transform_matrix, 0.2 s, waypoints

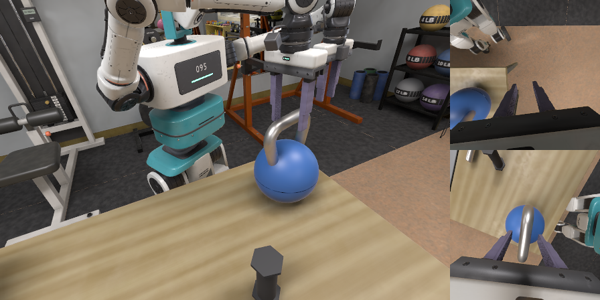R 483 -42 235, 0 0 -100, -98 18 0, 70. L 469 251 197, 0 0 -100, 32 95 0, 43. Base. Camera 712 -528 506, -57 61 -55, 76 64 -9
right matrix: -0.184 -0.983 0.001 0.483 -0.983 0.184 -0.001 -0.042 0.001 -0.001 -1.000 0.235; gripper: 0.070
left matrix: -0.948 0.317 -0.003 0.469 0.317 0.948 0.000 0.251 0.003 -0.001 -1.000 0.197; gripper: 0.043
base: 0.000 0.000 0.000

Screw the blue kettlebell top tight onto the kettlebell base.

right matrix: -0.158 -0.987 -0.001 0.483 -0.987 0.158 0.003 -0.042 -0.003 0.001 -1.000 0.251
left matrix: -0.948 0.317 -0.003 0.470 0.317 0.948 0.000 0.251 0.003 -0.001 -1.000 0.197
